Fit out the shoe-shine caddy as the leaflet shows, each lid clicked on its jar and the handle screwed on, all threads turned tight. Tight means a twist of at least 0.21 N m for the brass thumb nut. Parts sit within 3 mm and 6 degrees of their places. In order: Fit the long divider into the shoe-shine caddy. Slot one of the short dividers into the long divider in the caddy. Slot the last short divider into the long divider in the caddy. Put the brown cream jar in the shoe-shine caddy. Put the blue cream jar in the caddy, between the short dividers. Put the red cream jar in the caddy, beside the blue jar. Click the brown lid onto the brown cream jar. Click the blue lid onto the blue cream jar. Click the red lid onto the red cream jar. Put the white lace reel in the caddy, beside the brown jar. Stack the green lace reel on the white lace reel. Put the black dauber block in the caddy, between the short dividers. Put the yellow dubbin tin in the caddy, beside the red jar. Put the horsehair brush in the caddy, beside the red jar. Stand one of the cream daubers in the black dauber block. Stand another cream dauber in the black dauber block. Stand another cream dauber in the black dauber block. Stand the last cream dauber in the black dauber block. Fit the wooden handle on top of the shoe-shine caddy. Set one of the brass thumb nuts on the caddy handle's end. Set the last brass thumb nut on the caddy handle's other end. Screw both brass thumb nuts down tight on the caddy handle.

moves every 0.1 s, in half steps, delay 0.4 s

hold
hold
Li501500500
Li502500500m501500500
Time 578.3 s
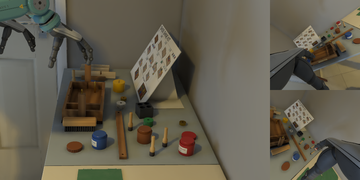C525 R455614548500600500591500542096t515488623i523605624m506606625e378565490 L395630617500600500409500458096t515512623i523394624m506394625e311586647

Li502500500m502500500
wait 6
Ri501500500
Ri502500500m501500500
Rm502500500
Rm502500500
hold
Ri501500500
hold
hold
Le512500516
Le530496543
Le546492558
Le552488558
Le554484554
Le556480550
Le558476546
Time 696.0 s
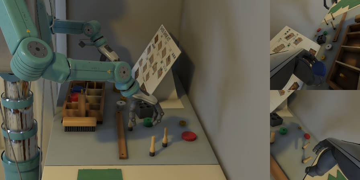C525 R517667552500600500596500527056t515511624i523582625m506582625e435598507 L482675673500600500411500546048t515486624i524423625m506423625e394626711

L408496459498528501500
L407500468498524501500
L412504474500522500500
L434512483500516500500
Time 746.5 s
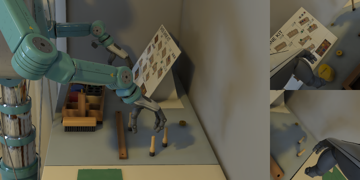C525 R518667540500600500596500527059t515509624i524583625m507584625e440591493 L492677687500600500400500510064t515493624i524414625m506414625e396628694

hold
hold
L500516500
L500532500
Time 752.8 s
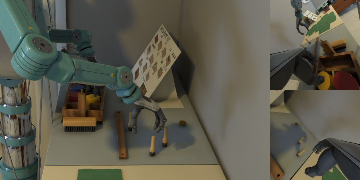C525 R518667540500600500596500527059t515509624i524583625m507584625e440591493 L466672625500600499441500581050t515485624i524420625m506420625e395630686

L501480426500538500500e574484469
L501508429498534501500m500499500
L499542446498526501500
L499574468500516500500
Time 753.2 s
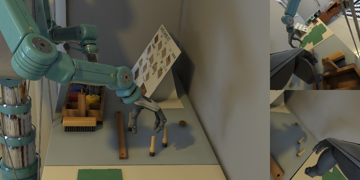C525 R518667540500600500596500527059t515509624i524583625m507584625e440591493 L466664608500600500466500594043t515481624i524423625m506423625e411629681

L500582487
L500568497
L500542500497500500500
L500518500
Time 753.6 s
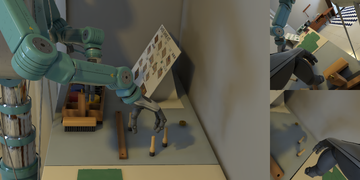C525 R518667540500600500596500527059t515509624i524583625m507584625e440591493 L466665593500600500490500599048t515485624i524422625m506422625e423626673

hold
hold
L498516501
L498534501
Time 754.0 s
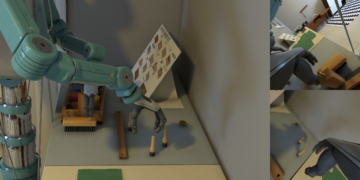C525 R518667540500600500596500527059t515509624i524583625m507584625e440591493 L466679591500600500493500600048t515485624i524422625m506422625e422627670

L500538500
L500532500502500499500
L500518500
L500506500
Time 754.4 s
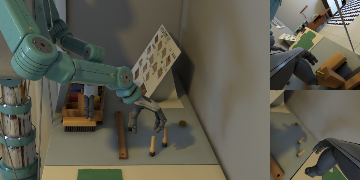C525 R518667540500600500596500527059t515509624i524583625m507584625e440591493 L466681592500600500493500600048t515485624i524422625m506422625e422627670

hold
Lt500497500i500503500m500503500
Lt500495500i500505500m500505500
Lt500495500i500505500m500505500
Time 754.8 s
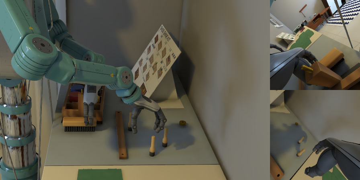C525 R518667540500600500596500527059t515509624i524583625m507584625e440591493 L466687592500600500493500600048t515485624i524422625m506422625e421627669

Lt500495500i500505500m500505500
Lt500496500i500505500m500505500
Lt500501500i500501500m501500500
Lt500490498i499504499m500504499
Lt501478495i499509498m500509497
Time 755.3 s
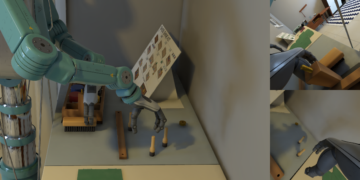C525 R518667540500600500596500527059t515509624i524583625m507584625e440591493 L466687592500600500493500600040t515481624i524426625m506426625e421627669

L500498500t502471491i499514496m499513495
L500478500t503473492
L500454500t503472491i498515496m499515495
L500426500
L501408502m499514496
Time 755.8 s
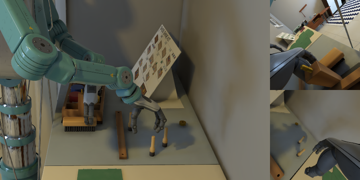C525 R518667540500600500596500527059t515509624i524583625m507584625e440591493 L466687592500600500493500600035t515479624i524428625m507428625e421627669

L500400507
L499400516
L500400520
L501406524500502503500
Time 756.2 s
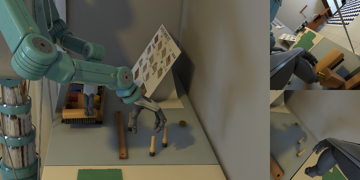C525 R518667540500600500596500527059t515509624i524583625m507584625e440591493 L466676592501600500493500600034t515478624i523429625m506429625e422627671

L502424539500504503500e532482536
L501446554501504502500e526480553
L501482570501504502500
L501518574500506500500
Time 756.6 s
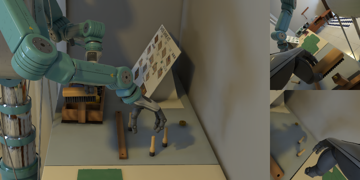C525 R518667540500600500596500527059t515509624i524583625m507584625e440591493 L466654595501600500493500600034t515478624i523429625m506429625e426625674

L500556560
L502582539
L501594522501502502500
L500590513
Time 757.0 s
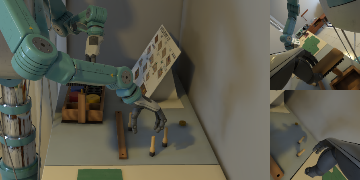C525 R518667540500600500596500527059t515509624i524583625m507584625e440591493 L466646608500600500496500600034t515478624i523429625m506429625e430622684

L499570506
L498548501
L500524500
hold
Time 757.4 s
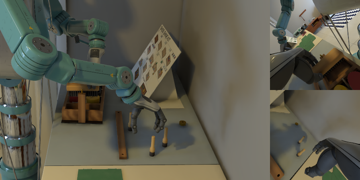C525 R518667540500600500596500527059t515509624i524583625m507584625e440591493 L467663615500600500498500600034t515478624i523429625m506429625e423623692

hold
hold
L500520500500502503500t502472492m500514495
L500544497499504506500
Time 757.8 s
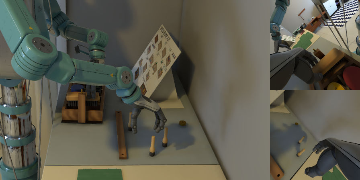C525 R518667540500600500596500527059t515509624i524583625m507584625e440591493 L466672616500600500498500600034t515478624i523429625m506429625e421624692

L500552497
L500546500
L498528501
hold
hold
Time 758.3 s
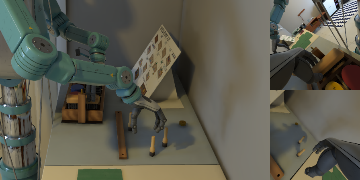C525 R518667540500600500596500527059t515509624i524583625m507584625e440591493 L466677616498600500499500600034t515478624i523429625m506429625e421624690

hold
L500500500t500485497i500508499m500507498
Lt500500499i500501500m500501500
Lt500501500i500499500m500499500
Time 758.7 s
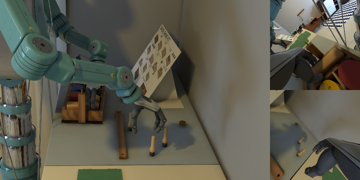C525 R518667540500600500596500527059t515509624i524583625m507584625e440591493 L466683616498600500500500600034t515478624i523429625m506429625e420625689

Lt500501500i500498500m500498500
Lt500501500i500497500m500498500
Lt500501500m500498500
Lm500498500
Li500501500m500499500
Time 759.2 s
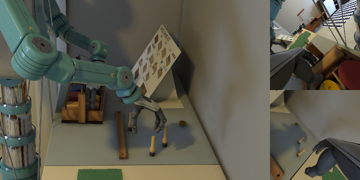C525 R518667540500600500596500527059t515509624i524583625m507584625e440591493 L466683616498600500500500600038t515481624i523428625m506428625e420625689

Li500501500
hold
Li500499500
Le489508488
Lt500499500e475516474
Le468518464
Le466518458
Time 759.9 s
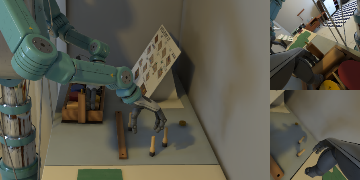C525 R518667540500600500596500527059t515509624i524583625m507584625e440591493 L466683616498600500500500600041t515482624i524426625m506425625e420625689

Le468516454
hold
Le491504484
hold
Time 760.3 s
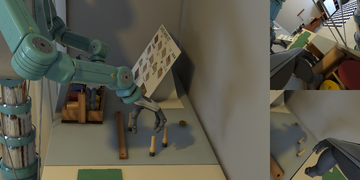C525 R518667540500600500596500527059t515509624i524583625m507584625e440591493 L466683616498600500500500600041t515481624i524425625m506425625e416627684

hold
L502474499e513494520
L503446500e526488541
L501422502e531484544
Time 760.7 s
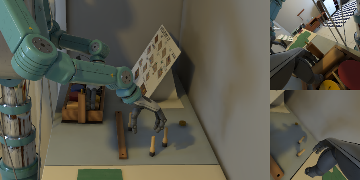C525 R518667540500600500596500527059t515509624i524583625m507584625e440591493 L466683616498600500500500600041t515481624i524425625m506425625e411629678

L500408503
L502418519500498500500
L509442541500494500500t500497500i500503500m500503500
L515464572498492501500t500495500i500508500m500505500
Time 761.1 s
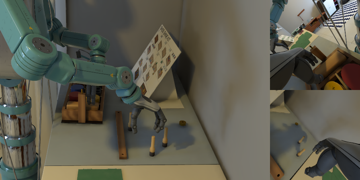C525 R518667540500600500596500527059t515509624i524583625m507584625e440591493 L467676616498600500500500600041t515481624i524425625m506425625e414628682

L516478593500488500500t500495500i500505500m500505500
L510484606500486500500t500496500i500505500m500505500
L503484606500486500500t500496500i500504500m500505500
L494484608500486500500t500496500m500504500e456478564
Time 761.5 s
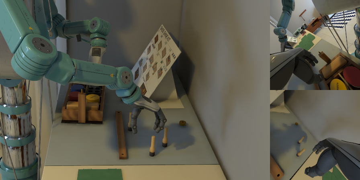C525 R518667540500600500596500527059t515509624i524583625m507584625e440591493 L468660622499600500497500600038t515480624i524427625m506427625e417626689

L487484605502486499500t500498500m500501500
L476484604503486500500t501489497i500506498m500505498
L466484601501484502500t500498500i500502500m500502500
L458484597500484500500t501491498i500504499m500505499
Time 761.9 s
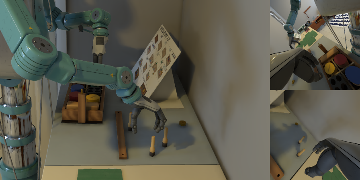C525 R518667540500600500596500527059t515509624i524583625m507584625e440591493 L469656644499600500487500599026t515474624i524434626m506433625e412622703

L450486593502486499500t499504501i500497501m500498501e416450551
L441496588502486499500e408450538
L435510583500486500500e403452524
L435534573500488500500
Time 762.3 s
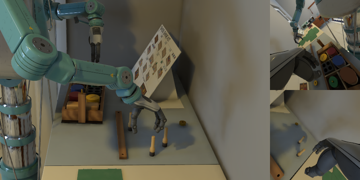C525 R518667540500600500596500527059t515509624i524583625m507584625e440591493 L463652666499600500475500597016t516468623i524438625m506437625e399615717

L439556562501488502500
L448574550501490502500
L455578540502492499500
L465564527
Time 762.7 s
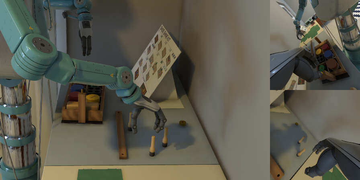C525 R518667540500600500596500527059t515509624i524583625m507584625e440591493 L451653685500600500466501594021t515471624i524435625m506435625e379604726

L475544517501498502500
L486524508501498502500
hold
hold
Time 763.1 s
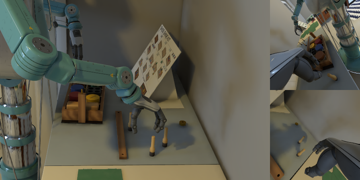C525 R518667540500600500596500527059t515509624i524583625m507584625e440591493 L440668695501600500459501591021t515471624i524435625m506435625e366601722

hold
L500518500
L500536500
L502540499
L502534499
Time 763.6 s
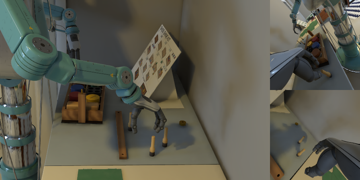C525 R518667540500600500596500527059t515509624i524583625m507584625e440591493 L437672696500600500458500591021t515471624i524435625m506435625e363602721

L500520500
hold
hold
L500500500t500497500i500503500m500503500
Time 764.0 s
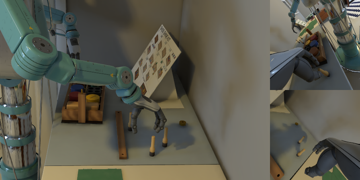C525 R518667540500600500596500527059t515509624i524583625m507584625e440591493 L437677696500600500458500591021t515471624i524435625m506435625e365604719

Lt500495500i500505500m500505500
Li500505500m500505500
Lt500496500i500506500m500505500
Lt500496500i500506500m500505500
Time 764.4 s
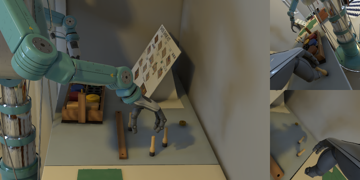C525 R518667540500600500596500527059t515509624i524583625m507584625e440591493 L437681696500600500458500591021t515471624i524435625m506435625e365605718

Li500506500m500505500
Lt500496500i500506500m500505500
Lt500499499i500502499m500501499
Lt501494498i499503498m500502498
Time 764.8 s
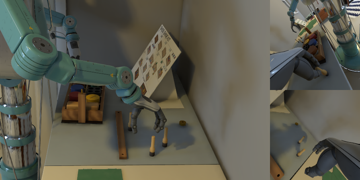C525 R518667540500600500596500527059t515509624i524583625m507584625e440591493 L437681696500600500458500591009t515466624i524442626m506441626e365606718

Lt501489496i499504497m500504497
L502496499t502487496i499505498m500506498
L504476495
L508452484m499506497
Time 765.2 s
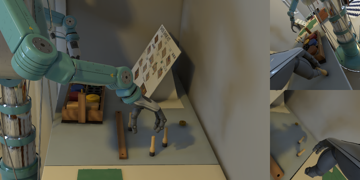C525 R518667540500600500596500527059t515509624i524583625m507584625e440591493 L437681696500600500458500591005t515465624i524446626m506444626e365606718

L518434464i498506498
L528424444497500500500t501489497e509500506
L533422435
L535426431496500498500
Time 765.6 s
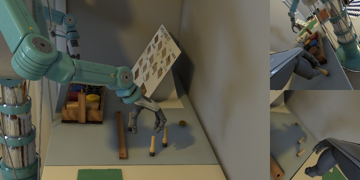C525 R518667540500600500596500527059t515509624i524583625m507584625e440591493 L438677696500600500458500591002t516463624i524446625m507444626e365605719

L541442421
L545464413496500498500
L548490408e562556463
L548510405496500498500e562562446
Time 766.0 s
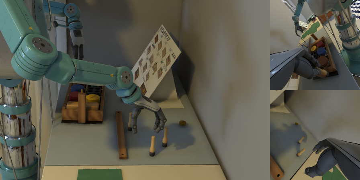C525 R518667540500600500596500527059t515509624i524583625m507584625e440591493 L444661684501600499458501591002t516463624i524446625m506445625e367604721

L547522406494500499500e557558439
L541530416e548548438
L530532437e531534451
L518530461498500497500t500489496
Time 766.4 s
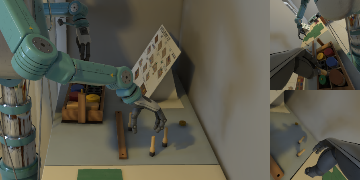C525 R518667540500600500596500527059t515509624i524583625m507584625e440591493 L454656665502600498458503591002t516463624i524446625m506445625e378612717

L508520484
hold
L500500500500500500500
hold
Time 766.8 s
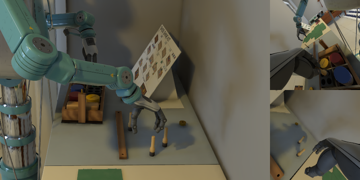C525 R518667540500600500596500527059t515509624i524583625m507584625e440591493 L461662649502600495458505591002t516463624i524446625m506445625e389622705

hold
L500506500501500502500
L502512499502500503500
L502512499
L500510500
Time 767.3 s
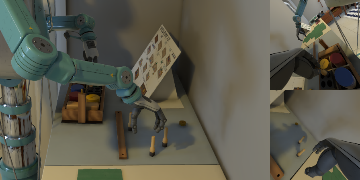C525 R518667540500600500596500527059t515509624i524583625m507584625e440591493 L462664648502600495459506591002t515462624i524446625m506445625e390624703

L497510500
L499510498
L500506500
hold
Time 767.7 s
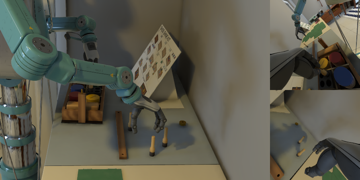C525 R518667540500600500596500527059t515509624i524583625m507584625e440591493 L462666647501600496458504591002t515462624i524446625m506445625e390624703

hold
hold
L500520500
L500540500
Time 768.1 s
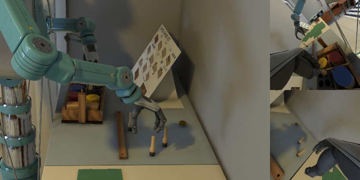C525 R518667540500600500596500527059t515509624i524583625m507584625e440591493 L462667647501600496458504591002t515462624i524446625m506445625e390624702

L499546498502500499500
L499542498t500492497i499504498m500505498
L499526498t500497499i500501499m500502499
Lt500501500i500499500m500499500
Lt500501500i500499500m500498500
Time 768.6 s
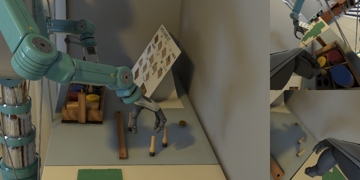C525 R518667540500600500596500527059t515509624i524583625m507584625e440591493 L462671647501600496458504591002t515462624i524446625m506445625e390624702

Lt500502500i500498500m500498500
Lt500502500i500497500m500498500
Lt500503500i500497500m500497500
Lt500502500
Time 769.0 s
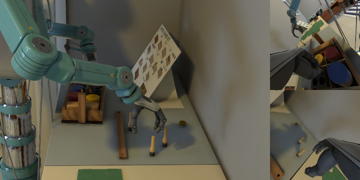C525 R518667540500600500596500527059t515509624i524583625m507584625e440591493 L462677647501600497459504591004t515464624i524445625m506443625e389625701

Lt500501500i500497500
hold
hold
hold
